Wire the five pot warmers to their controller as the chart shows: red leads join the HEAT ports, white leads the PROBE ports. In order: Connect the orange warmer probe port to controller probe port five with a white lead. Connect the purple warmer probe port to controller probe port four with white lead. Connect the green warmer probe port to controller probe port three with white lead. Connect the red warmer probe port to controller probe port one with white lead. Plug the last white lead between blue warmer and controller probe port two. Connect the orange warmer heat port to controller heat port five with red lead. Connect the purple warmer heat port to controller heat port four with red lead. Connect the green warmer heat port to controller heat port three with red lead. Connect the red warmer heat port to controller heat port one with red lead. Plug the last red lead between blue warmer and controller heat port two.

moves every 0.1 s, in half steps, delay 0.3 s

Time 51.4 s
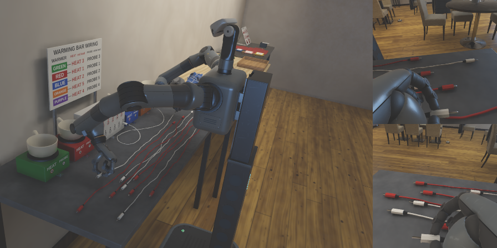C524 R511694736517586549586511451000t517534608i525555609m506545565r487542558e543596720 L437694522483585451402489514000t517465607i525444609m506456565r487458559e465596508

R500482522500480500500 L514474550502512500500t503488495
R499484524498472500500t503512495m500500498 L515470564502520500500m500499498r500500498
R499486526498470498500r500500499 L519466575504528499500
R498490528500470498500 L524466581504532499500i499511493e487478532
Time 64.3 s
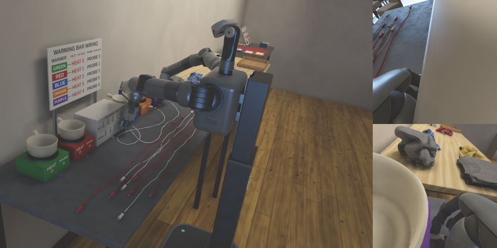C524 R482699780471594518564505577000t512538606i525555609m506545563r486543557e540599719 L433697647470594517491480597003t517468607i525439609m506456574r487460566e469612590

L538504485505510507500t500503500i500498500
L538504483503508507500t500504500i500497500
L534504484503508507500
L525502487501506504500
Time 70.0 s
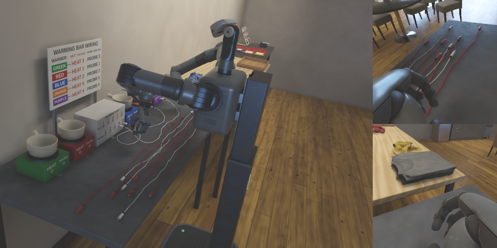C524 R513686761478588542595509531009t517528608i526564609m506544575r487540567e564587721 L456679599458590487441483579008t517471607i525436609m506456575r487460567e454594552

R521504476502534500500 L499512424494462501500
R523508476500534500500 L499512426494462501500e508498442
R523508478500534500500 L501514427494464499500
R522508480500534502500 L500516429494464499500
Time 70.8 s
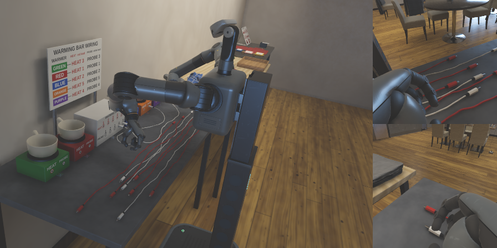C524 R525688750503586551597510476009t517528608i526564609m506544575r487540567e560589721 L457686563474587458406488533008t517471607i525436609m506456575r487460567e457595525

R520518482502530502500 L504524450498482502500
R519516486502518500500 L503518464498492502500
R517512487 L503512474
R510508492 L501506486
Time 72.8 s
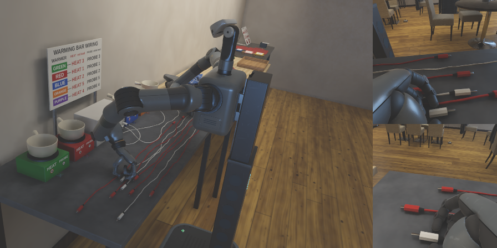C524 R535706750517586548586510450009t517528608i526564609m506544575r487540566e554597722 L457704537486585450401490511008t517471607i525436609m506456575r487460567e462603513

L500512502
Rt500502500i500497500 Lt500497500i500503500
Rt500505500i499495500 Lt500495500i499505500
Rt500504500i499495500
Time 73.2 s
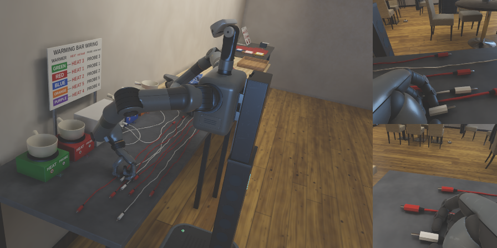C524 R535706750517586547586510450009t517528608i526564609m506544575r487540566e554597722 L457705538486586450401490511008t517471607i525437609m506456575r487460566e462604513

Ri499495500 Li500505500
Rt500502500i499495500 Lt500498500i500505500
Rt500502500i499495500 Lt500498500i500505500
Rt500500499i500498499 Lt500497500i500501500
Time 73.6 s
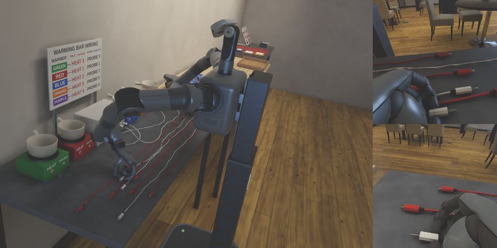C524 R535706750517586547586510450001t517533608i525558609m506544575r487540566e554597722 L457705538487586451401491511002t518467608i525441609m506457575r487460566e462604513

Rt501504498i500495497m500500499r500501500 Lt500499499i500503498
Rt501507497i499493496m500500497r500500497 Lt500496498i499506497m500500498r500499498
Rt501508497i499492496 Lt500493497i499508496m500500497r500500497
R501506504m500500497r500500497 Lt501493497m500500497r500500497
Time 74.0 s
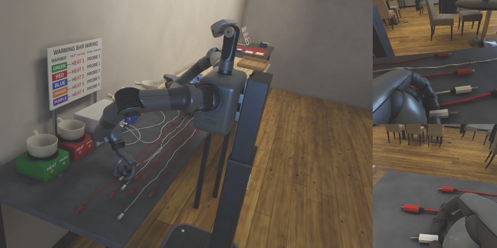C524 R535706750517586547586510450000t517533607i525555609m506544575r487540566e554597722 L457705538486586451401491511000t518467608i525443609m506457575r487460566e462604513

R499498506t501508497m500500497r500500497 L497500504i499507496m500500497r500500497
R499488504m500500497r500500497 L498490502t501492497m500500497r500500497
R498480502m500500497r500500497 L498482502m500500497r500500497
R500474500t502505498i500495497m500500497r500501497 L500476500t501495498i500505498m500500497r500500497
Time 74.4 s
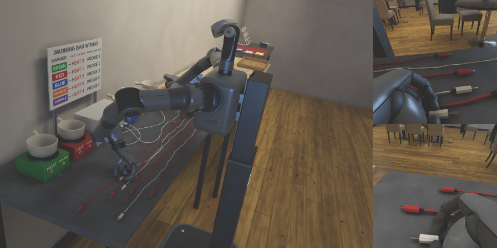C524 R535706751517586548586511450000t516533607i525554609m506544571r487540562e554597722 L457705538486586451401490511000t517466607i525445608m506456571r487460563e462603513

R501472496t502504499i500496498m500500497 L502472500t501497499i500503499m500500497
R499470496r500501499 L502470500m500500497r500499498e502478498
R497466493m500501499r500501500 L503466505m500499498
R495466493 L503466507r500499499
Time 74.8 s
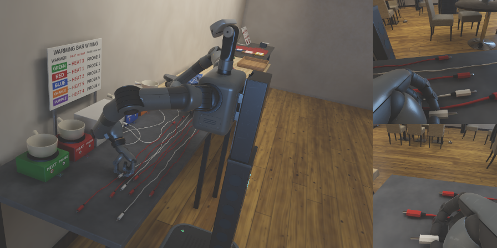C524 R535700751517586549586511450000t516533608i525554609m506544567r487541558e557594722 L456700538486586450401490511000t517466607i525445609m506456567r487460559e463601512

R499478496 L501480504
L500494502
hold
R500502500
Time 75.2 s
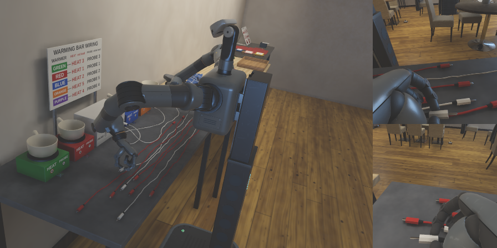C524 R534694750517586549586511451000t516533608i525555609m506545566r487542558e561591721 L457694539486586450401490511000t517466608i525445609m506455565r487458558e464596510

hold
hold
hold
R493494486t501506498r500500501 L494492499t501496498i500505497m500500501r500500501
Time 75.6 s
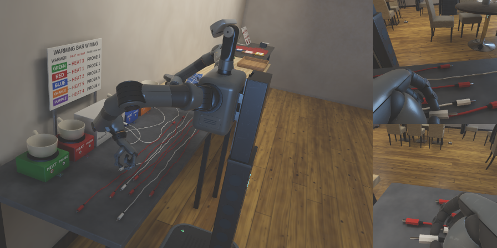C524 R534694750517586549586511451000t516533608i525555609m506545566r487542558e561591721 L457694539486585450401490511000t517466608i525445609m506455565r487458558e464597511

R484488470t502509496i500492495 L486484497500502500500t502492497i500508496
R476480458500496500500t502512494i499489493r500501500 L481482494500512500500t502489495i499511494r500499500
R470476447498490502500m500500499r500501498 L479482494500522498500m500500499r500499499
R462470435498484502500t503512494m500500498 L479482494500526498500t502488494i499511493m500500498r500499498
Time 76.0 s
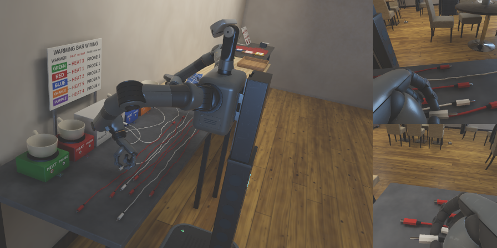C524 R533693747517586549586511451000t516534608i525555609m506545566r487542559e560591721 L455692539486585450401490511000t517466607i525445609m506455566r487458559e464596510

R458466426498476500500i499489493e482486496 L477484493502526498500
R455468419498472500500e476482495 L475488493500526498500
R454472417498470502500t504513494i499488492 L473490492500526498500
R454478417498470500500t503512495i499489493 L473492492500526498500
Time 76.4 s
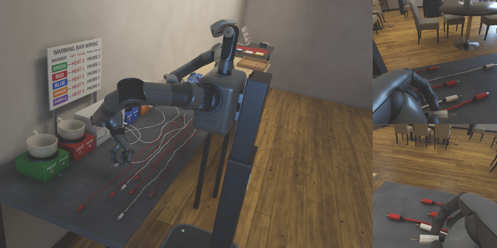C524 R523685731509586550593511465000t515534607i525554609m506545564r486543557e559588721 L449688538477586455405491531000t515466607i525446609m506455564r486457557e464593510

R454484415498472500500t504515493i499487491 L473494492500526498500
R452494415496472501500t504514493m500500499r500500499 L475498493500526498500
R452500415496470501500t504512495i499489493 L473498492500526498500
R450504414498470502500e421504478 L471500492500528498500
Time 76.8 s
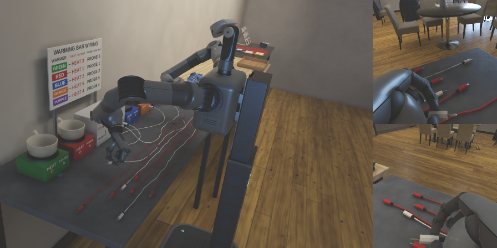C524 R514681714498587549598511484000t515534608i525554609m506545564r486543557e550586720 L444686536471587460412493547000t515465607i525446609m506455564r486457557e464591511

R451508412498470502500 L471502492502528500500
R451508412496470499500t504514493i499486491 L473504492502526500500
R452508415496470499500t504512494i499488492 L473506492500526498500
R452508415496470501500 L473506492500526498500
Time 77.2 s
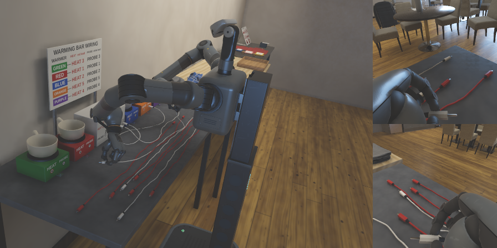C524 R502682695487588546599512506000t515534608i525554609m506545563r486543556e534588715 L437687535465588468424493564000t515465607i525446609m506455564r486457557e464590511

R452508415496470501500 L473506494500526498500
R452508417498472502500t504513494i499487492 L475506495500528498500t504488495
R452508415497470504500t504512494i499488492e435510440 L473506494502528498500
R452508415495470503500t504514493i499486491 L473508494502526498500
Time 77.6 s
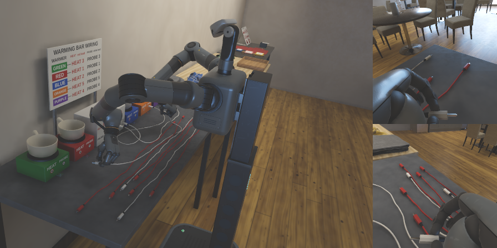C524 R491684676477589539595512528000t515534608i525554609m506545563r486543556e517591706 L431688534461589476438494578000t515465607i525446609m506455564r486457557e465589511

R452506415496470501500t504512494i499488492 L475508495500526498500e502490498
R450506416498470502500 L474508497500526498500
R452508417498470502500t505514493i499486491 L472508498500526498500
R450508416496470501500t505517491i499484489 L472510498502526498500
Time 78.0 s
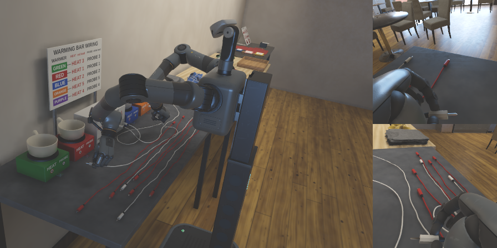C524 R480686657468590531586514548000t515534608i525554609m506545563r486543556e503594692 L425690533458590485455494589000t516465607i525445609m506455564r486457557e465589510

R447510420496470501500t506519490i499482487 L474510499502526498500
R441514431498470502500t506521488i499481485 L476512499500526498500
R434520446497472504500t506523486i498479483 L475512501500526498500
R433526470498478502500t506524485i498478482 L473512505502528498500
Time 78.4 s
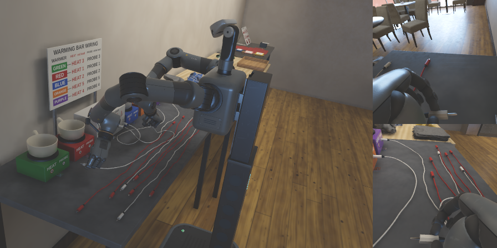C524 R468688638462590521573515566000t515535608i525554609m506545563r486543556e495598677 L419692533458590495474493596000t516465607i525445609m506455564r486457557e466588509

R436528491498486502500t507524485 L474512505502526500500
R446526505 L476514505500518500500t505487494i499512492
R455522511 L476514507500510500500t505488494m500499499
R467518514 L480510508t504488495i499511493
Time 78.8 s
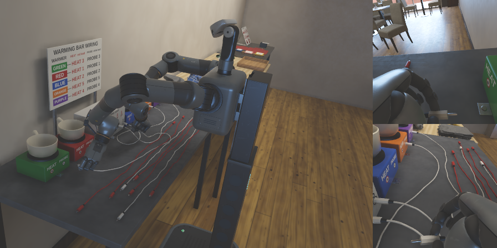C524 R454693630459590514562516577000t513536607i524553609m506545563r486543556e491602667 L413695533459591504494493600000t516465607i525445609m506455564r486457557e466589508

R477512512t509519489i499482485 L484508507
R489506506t509515492i499484488
Rt508511495i499488492m500501499r500501499
Rt508510495i499489492m500501500r500501500
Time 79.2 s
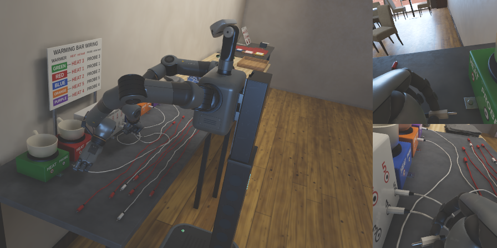C524 R446697632458590513561517577000t513536607i525553609m506545563r486543556e491605665 L408698535459591506498493600000t516465607i525445609m506454563r486457557e464591511

hold
Rm500500501 L500500500
hold
hold
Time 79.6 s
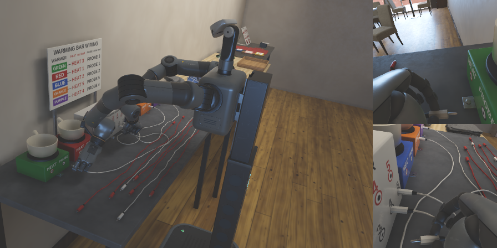C524 R445697632458590513561517577000t515535608i525554609m506546563r486544556e491605665 L408698535459591506498493600000t516465607i525445609m506454563r486457557e464591511

hold
hold
hold
hold
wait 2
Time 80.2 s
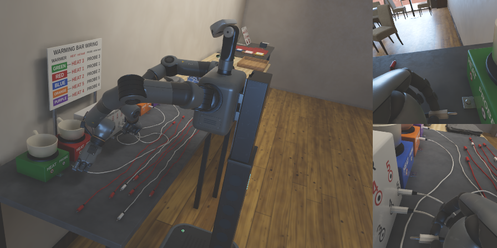C524 R445697632458590513561517577000t516535607i525554609m506546563r486544556e491605665 L408698535459591506498493600000t516465607i525445609m506454563r486457557e464591511

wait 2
R487498505497502493500 L489500504499500494500
R474498509495506487500 L476498509498498489500
R469498512495508485500 L469498512496496489500
R469500514495506485500 L471500512496496491500
R475500511 L478500510
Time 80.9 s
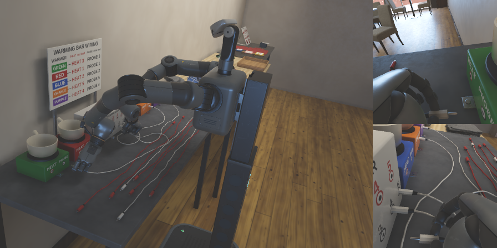C524 R443697633463592512563516576000t516535607i525554609m506546563r486544556e491606665 L406698536463593505497493600000t516465607i525445609m506454563r486457557e463592513

R482498507 L485498505
R491498502 L493498503
hold
hold
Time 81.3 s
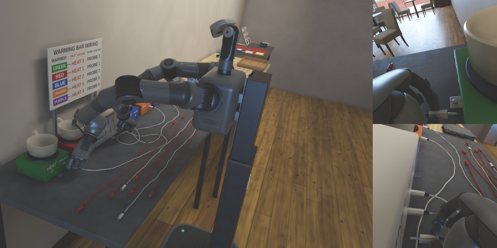C524 R438697636470595511567513573000t516534607i525554609m506546563r486544556e490609662 L401698538466594503495496600000t516465607i525445609m506454563r486457557e461594517

hold
R500500502
R497500504500498500500 L498500500
R495500503 L496500499
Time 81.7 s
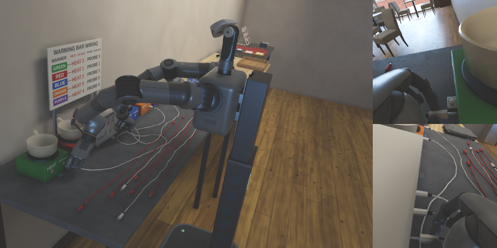C524 R437697636469595511566513574000t516534608i525554609m506546563r486544556e490609662 L401698538466594503495495600000t516465607i525445609m506454563r486457557e461594517

R493500503 L493500503
R491500502 L491500504
R489500504 L489500504
R487498503t505513494i499487491r500499500 L486498507
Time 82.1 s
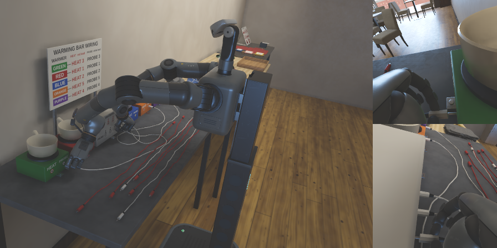C524 R436697636469595511566513574000t516534608i525554609m506546563r486544556e490609662 L400698538466594503495495600000t516465607i525445609m506454563r486457557e460594517

R483498505t505515492i499485489 L485498511t505486493i499514490
R483500505t506518491i499483487 L486500509t506484492i499516489
Rt506520489i499481485 L491502506t506482490i499518487
Rt507521488i499479483 Lt506480489i498520485
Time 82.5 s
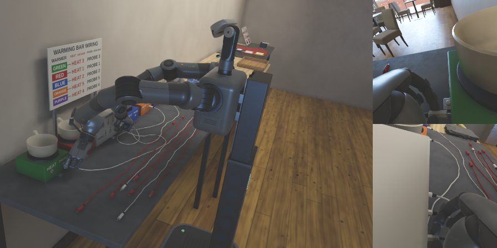C524 R434697636470595511566513574000t516534608i525554609m506546563r486543556e490610660 L398698539466594503495496600000t516465607i525445609m506454563r486457557e460595519

Rt507523486i498477481 Lt507478487i499521483
L491500506t507477486i498522482
R485500505 L488500508
R480502506 L483498511
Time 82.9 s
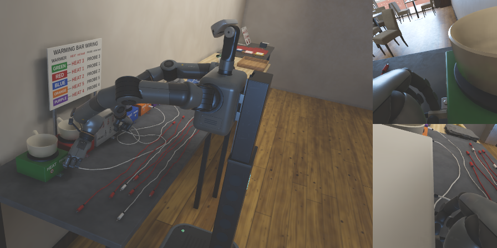C524 R434697636470595511566513574000t515535607i525555609m506546563r486543556e490610660 L398698539466594502495496600000t516465607i525445609m506454563r486457557e460595519

R478502506 L479498512
R476502507 L477500514
L479500514
Rt507522486i498477481
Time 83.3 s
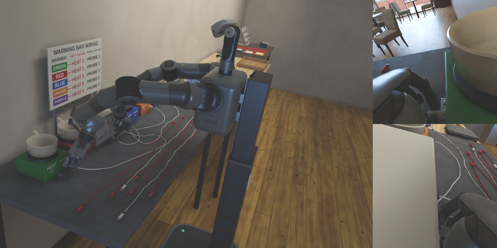C524 R433697637470595511566513574000t515536607i525555610m506546563r486543556e490611659 L397698539466594502495496600000t515464607i525445609m506454563r486457557e459596520

R480500506
hold
hold
hold
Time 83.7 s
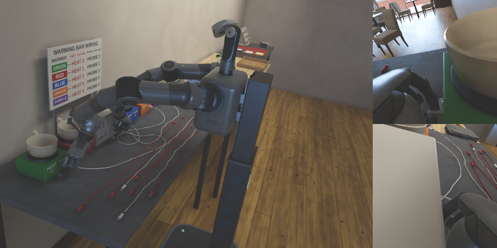C524 R432697637470595511566513574000t513537607i525555610m506546563r486543556e490611659 L396698539466594502494496600000t514463607i525445609m506454563r486457557e459596520

R496500501 L493498503
R504498499t507517491i499482487 L498498498t507483491i499518487
R507498497t502506497i499493496 L501498496t502494497i499507496
Rt500499500i500501500 Lt500501500i500499500
